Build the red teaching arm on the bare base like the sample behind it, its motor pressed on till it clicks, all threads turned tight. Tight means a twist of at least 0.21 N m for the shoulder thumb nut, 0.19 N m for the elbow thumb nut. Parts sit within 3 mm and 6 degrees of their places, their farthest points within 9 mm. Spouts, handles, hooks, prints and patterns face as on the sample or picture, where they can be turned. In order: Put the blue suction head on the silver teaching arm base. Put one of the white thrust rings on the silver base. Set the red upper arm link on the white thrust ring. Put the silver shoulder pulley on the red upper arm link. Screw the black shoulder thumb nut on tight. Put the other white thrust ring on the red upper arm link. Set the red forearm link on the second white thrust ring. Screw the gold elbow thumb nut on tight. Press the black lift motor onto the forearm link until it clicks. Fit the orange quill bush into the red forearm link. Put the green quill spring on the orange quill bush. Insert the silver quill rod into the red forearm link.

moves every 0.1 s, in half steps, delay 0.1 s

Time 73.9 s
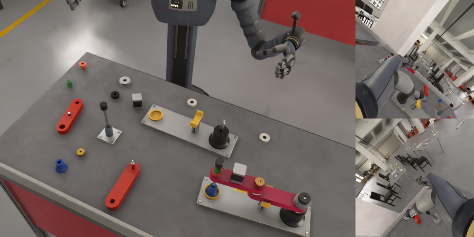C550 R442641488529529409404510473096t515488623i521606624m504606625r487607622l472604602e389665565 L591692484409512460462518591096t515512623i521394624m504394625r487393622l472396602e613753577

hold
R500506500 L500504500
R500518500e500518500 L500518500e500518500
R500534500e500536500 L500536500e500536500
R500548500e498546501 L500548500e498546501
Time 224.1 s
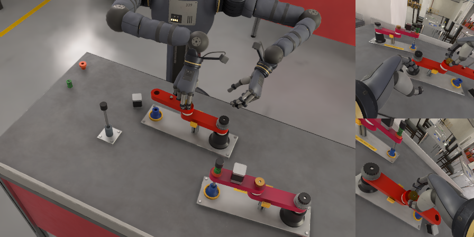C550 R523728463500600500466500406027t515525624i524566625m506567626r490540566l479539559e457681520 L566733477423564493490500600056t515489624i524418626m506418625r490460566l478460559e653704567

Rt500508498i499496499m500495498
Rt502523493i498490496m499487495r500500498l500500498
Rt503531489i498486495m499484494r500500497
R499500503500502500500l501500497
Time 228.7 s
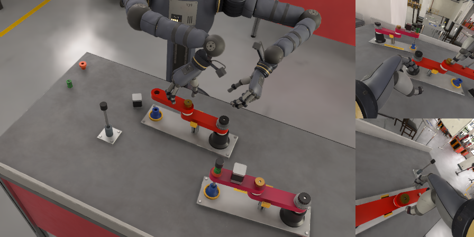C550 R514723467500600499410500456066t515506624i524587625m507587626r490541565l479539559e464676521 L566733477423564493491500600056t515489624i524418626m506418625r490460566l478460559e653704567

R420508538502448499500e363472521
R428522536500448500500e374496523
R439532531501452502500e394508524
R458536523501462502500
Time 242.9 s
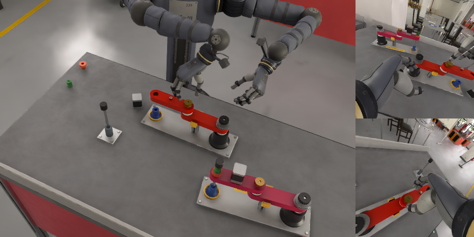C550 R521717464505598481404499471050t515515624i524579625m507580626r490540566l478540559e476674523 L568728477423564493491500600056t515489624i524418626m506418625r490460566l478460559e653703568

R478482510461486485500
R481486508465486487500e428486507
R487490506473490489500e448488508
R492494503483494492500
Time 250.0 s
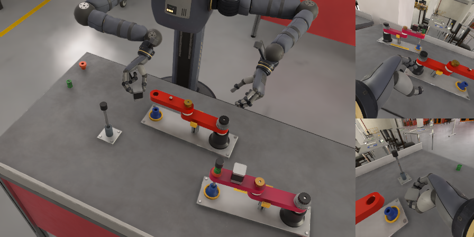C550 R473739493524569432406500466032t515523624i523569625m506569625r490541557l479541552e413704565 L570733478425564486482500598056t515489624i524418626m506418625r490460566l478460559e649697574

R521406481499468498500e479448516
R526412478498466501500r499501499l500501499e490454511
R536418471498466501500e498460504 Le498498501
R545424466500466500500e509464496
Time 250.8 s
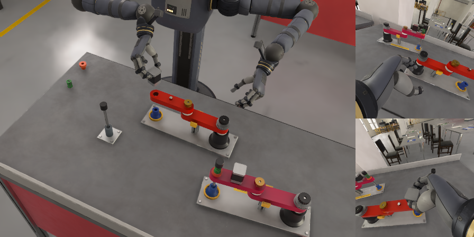C550 R491709481553569451433500426032t515523624i523569625m506569625r490543556l478542550e414690565 L570733478425564486482500598056t515489624i524418626m506418625r490460566l478460559e649697574

R558506457500468500500e532508476 Le498500501
R548522464499470498500e525516484
R533532474499476498500
R518532483499480498500
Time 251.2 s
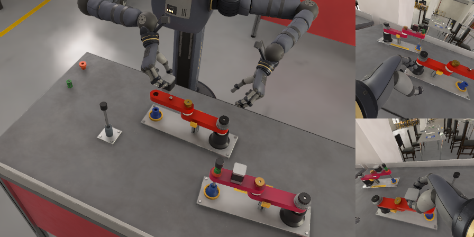C550 R504712472564569466454500411032t515523624i523569625m506569625r490543555l478542550e422693560 L570733478425564486482500598056t515489624i524418626m506418625r490460566l478460559e649698574

R507528493500486500500
R501520497500492500500
hold
R500504500
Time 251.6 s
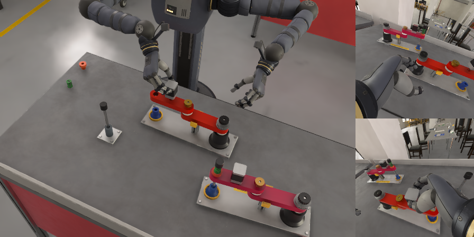C550 R505716471567569471461500408032t515523624i523569625m506569625r490543555l478542550e422696559 L570733478425564486482500598056t515489624i524418626m506418625r490460566l478460559e649698574

hold
hold
R498504501498498501500
R500508500
R500512500
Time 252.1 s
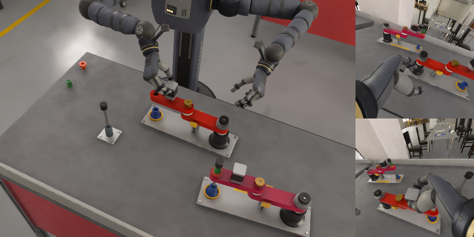C550 R505717471567569471461499408032t515523624i523569625m506569625r490543555l478542550e422696560 L570733478425564486482500598056t515489624i524418626m506418625r490460566l478460559e649698574

R500514500500498500500
R500516500
R498514501
R499508503
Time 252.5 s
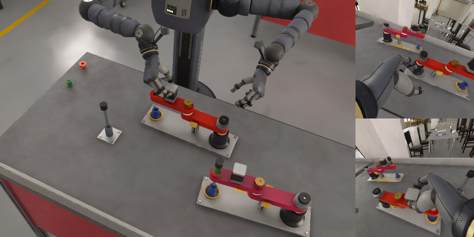C550 R506720471567569472462499407032t515523624i523569625m506569625r490543555l478542550e422698559 L570733478425564486482500598056t515489624i524418626m506418625r490460566l478460559e649698574

R500504500t503541483
R500502500
hold
hold
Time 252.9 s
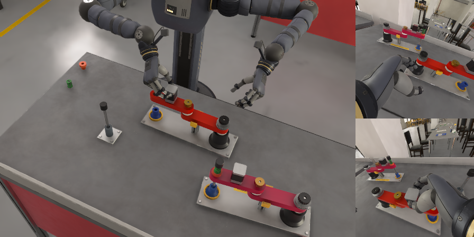C550 R505721471567569472462499407032t515523624i523569625m506569625r490543555l478542550e422699560 L570733478425564486482500598056t515489624i524418626m506418625r490460566l478460559e649698574

hold
R500508500
R500514500
R500520500
R500524500
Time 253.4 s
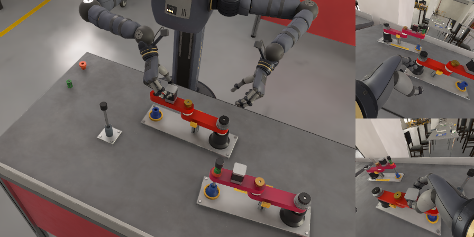C550 R505721471567568471462498407032t516523624i523569625m507569625r490543555l478542550e421700560 L570733478425564486482500598056t515489624i524418626m506418625r490460566l478460559e649698574

R500530500
R502534499
R501540497t503541483
R501544497
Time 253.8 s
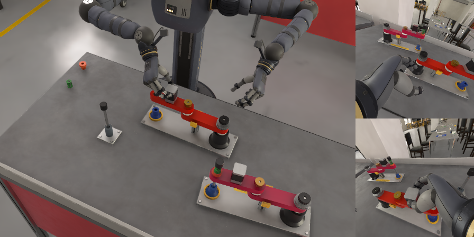C550 R505722471568568471462497407032t518523624i524570625m507569625r490543555l478542550e421701560 L570733479425564486482500598056t515489624i524418626m506418625r490460566l478460559e649698574

R502546499
R503546498
R502546496
hold
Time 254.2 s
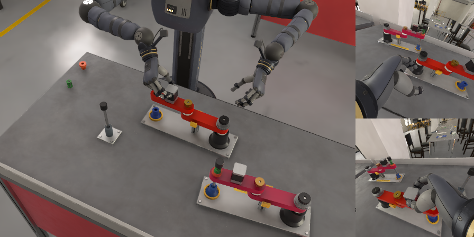C550 R505722471568567470463496407032t521523624i524570625m507568625r490543555l478542550e421702560 L570733479425564486482500598056t515489624i524418626m506418625r490460566l478460559e649698574

hold
R502536496
R502528496
R502520496
R501514497
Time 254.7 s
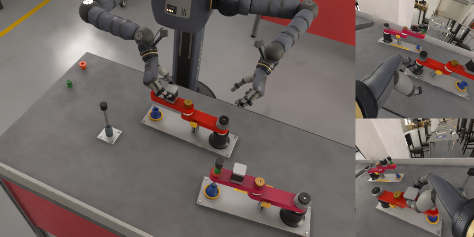C550 R505722471567568470462497407032t520523624i524570625m507568625r490543555l478542550e421701560 L570733479425564486482500598056t515489624i524418626m506418625r490460566l478460559e649698574

R501512497
hold
hold
Rt500522494i499489498m499489497
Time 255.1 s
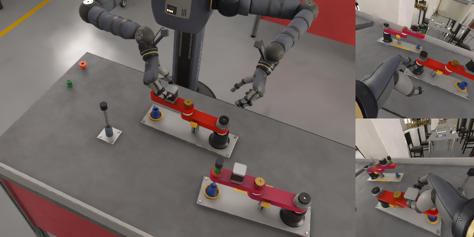C550 R505722471567568471462498407032t519522624i523570625m507569625r490543555l478542550e421701560 L570733478425564486482500598056t515489624i524418626m506418625r490460566l478460559e649698574

R501512497t501500500i500499500m500499500
Rt500499500i500502500m500501500
Rt500498500i500503500m500503500
Rt499498500i500504500m500504500
R498500501t498493499i500508500m500508500r500499502l500499501
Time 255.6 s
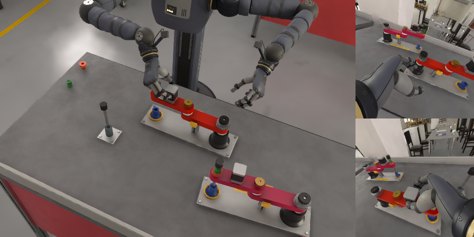C550 R506723471567569472462499407039t519519625i523573625m507572625r490543555l478542550e422701559 L570733478425564486482500598056t515489624i524418626m506418625r490460566l478460559e649698574

R492482503t497485499i500515500m500515500r500496504l501498505e492486505
R487464506t497480500i500521500m500521500r500499505l500499504e490472507
R484452508t498479500i500521500m500524500r500499503l500500504
R484450508t499483499i500515500m500520500r500501504l501499504
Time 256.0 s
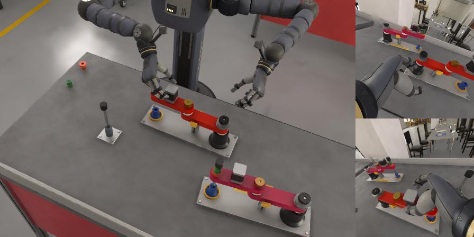C550 R503717472567569472462499407083t516497625i524596626m507595626r490541560l478541555e420697561 L570733478425564486482500598056t515489624i524418626m506418625r490460566l478460559e649697574

R487466506
R492488503i500504499r500501503l501499503
Ri500503499r500500502
hold
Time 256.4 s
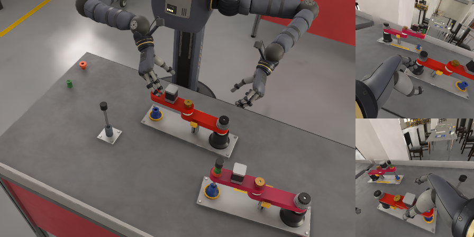C550 R501712473567569472462499407096t516488623i524603625m507606625r490542564l479539559e418695562 L570733478425564486482500598056t515489624i524418626m506418625r490460566l478460559e649697574

Rr500499501
Rr500499501
hold
Ri499500500m499493500
Ri496500500m498473495
Ri493500500m499445472
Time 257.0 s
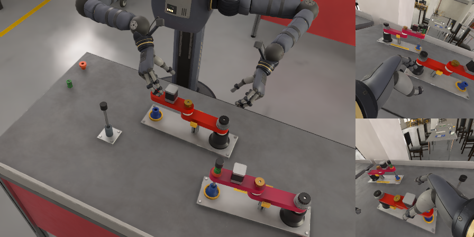C550 R501712473567569472462499407096t516488623i523606624m506601625r490540566l479539559e418695562 L570733478425564486482500598056t515489624i524418626m506418625r490460566l478460559e649697574

Ri493500499m500449455
Rm505472461
Rm502492481
Rm500498493
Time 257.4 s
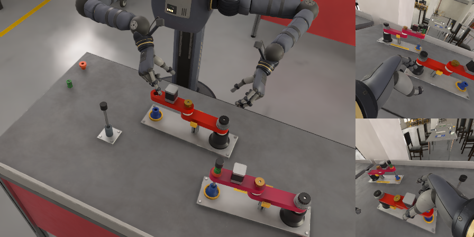C550 R501712473567569472462499407072t516488623i515605623m506544580r490540566l479539559e418695562 L570733478425564486482500598056t515489624i524418626m506418625r490460566l478460559e649697574

Rm500499495
hold
hold
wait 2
R495494503500502500500t500501500i500496501
